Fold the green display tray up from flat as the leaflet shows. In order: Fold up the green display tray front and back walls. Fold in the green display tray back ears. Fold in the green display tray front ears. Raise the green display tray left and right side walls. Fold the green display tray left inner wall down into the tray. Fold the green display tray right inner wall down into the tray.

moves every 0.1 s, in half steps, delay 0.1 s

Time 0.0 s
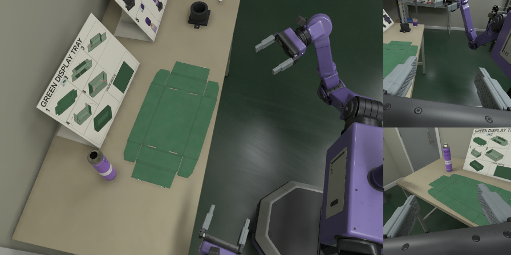C565 R554734418414520452451496587094e635797423 L520742292535516593593509464094e568727192

hold
L499498502
L498494506502498501500
L493486512506494502500
L485476522512490502500
L477464532516486502500
L469454542520480503500
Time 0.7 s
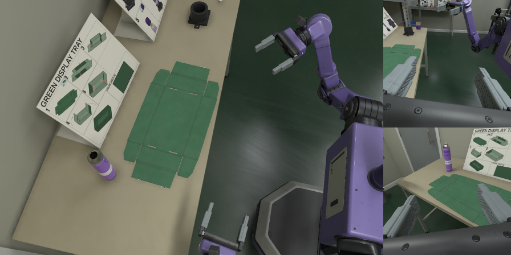C565 R554734418414520452451496587094e635797423 L518740294531513594594511467094e568726192

L463444548522474504500e492498505
L456436554526470505500e487506506
L449432556526464504500
L443430555527460502500
L436432555523454500500
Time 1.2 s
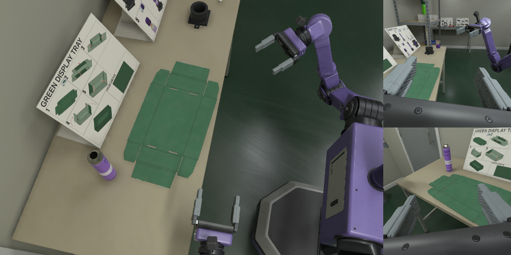C565 R554734418414520452451496587094e635797423 L509726306510495599598518491094e565726194

L432438551520450499500e483502511
L429448548514446497500e481506512
L431462542508444495500
L435480537500444489500
L441498531493446485500
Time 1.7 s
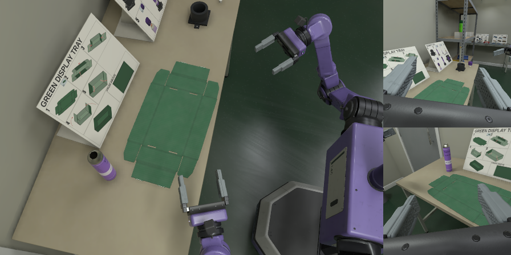C565 R554734418414520452451496587094e635797424 L495716316475486596595515527094e561726197

L452518527482450480500
L466538523474454477500e475512516
L482554519465460474500e475512516
L501572513457468471500e475518516
L522584508451476466500e477514515
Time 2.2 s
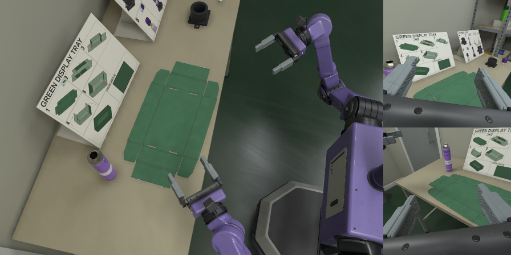C565 R554734418414520452451496587094e635797423 L488723321446509584584509553094e556728200

L544592504447486465500e479512516
L560592499445494464500e480512514
L577592495445504464500e479516516
L588586488445510464500e479516516
L596578483447516465500e482514514
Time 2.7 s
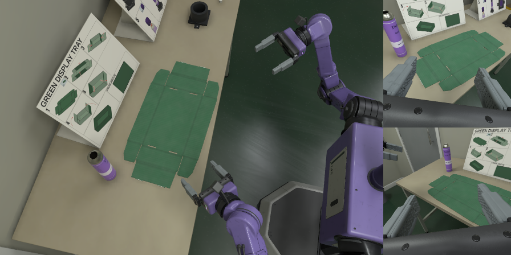C565 R554734418414520452451496587094e635797423 L498740321448546572583510554094e553730203

L600568478451520466500e485512511
L601558476456522469500e485516511
L597548475462522471500e485518511
L589538474465522474500e488512510
L578528474471522476500e490508509
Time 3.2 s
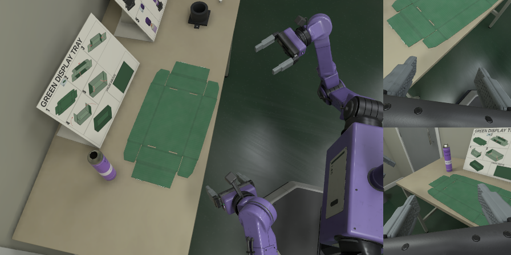C565 R554734418414520452451496587094e635797423 L520753315472578556592505538094e549734205

L562520476477518481500e493506508
L548514482484514485500e493508506
L533510487489510489500
hold
hold
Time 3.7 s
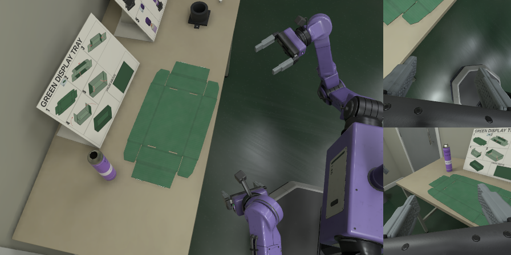C565 R554734418414520452451496587094e635797423 L529756312486586549596500528094e548735206

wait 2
L500500500
R500496500
R503492499499500504500
R503486499500500506500
R504478500498502510500
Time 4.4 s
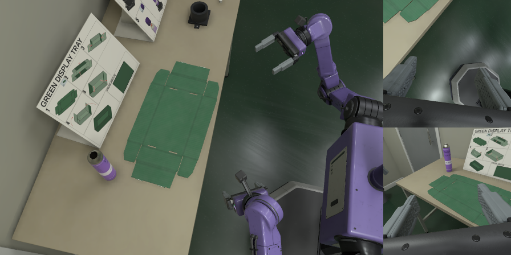C565 R554733418414519452451496587094e634797423 L530757312486587548596500528094e548735206

R505470498499502515500e475510493
R508460496497502520500e466514487
R512452496495502524500e457514484
R514444497496502528500e451512482
R518438496495502530500e446512480
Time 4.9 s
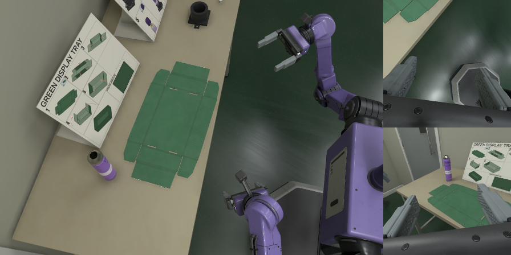C565 R555726417412508453453491588094e628800421 L530757312486587548596500528094e548735206

R522432498496502535500e438510477
R526426499494502538500e429508473
R529420502493502542500e422504469
R532418512491504546500e413500463
R531418525490508550500e405494458
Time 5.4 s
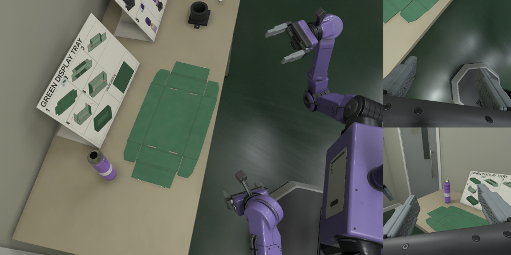C565 R560712417412483455457483589094e614801416 L530756312486586548596500528094e548735206

R525424548489512551500e395490450
R506438579487520553500e387480438
R478464616486526548500e382470428
R436500641485532539500e384464418
R389538648486536525500e390456412
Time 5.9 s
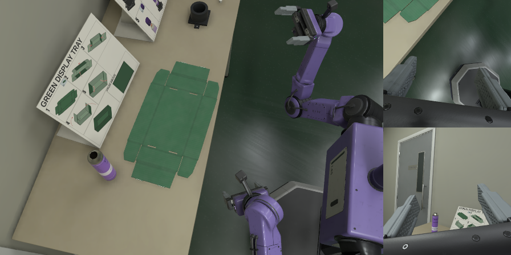C565 R562699431420450467476477594094e591796404 L530756311486586548596500528094e548735206

R346576637488536508500e401450411
R309606616492534493500e409440412
R290626592495528479500e417428420
R292632571495524468500e424416435
R317628561494518459500e435408456
